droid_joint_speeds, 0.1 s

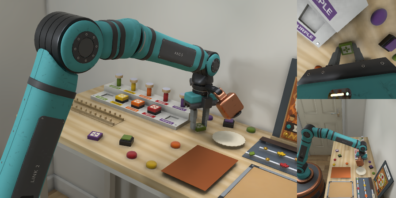R joints 9 19 90 -2 71 110, 822 -133 819, -2 -3 -100, 88 -47 0, 37. Base. Camera -275 -630 1380, 78 51 -37, 56 -83 5

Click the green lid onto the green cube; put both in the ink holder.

[-0.07, -0.30, 0.25, 0.00, 0.04, -0.50, 0.75, 0.000, 0.000, 0.00]
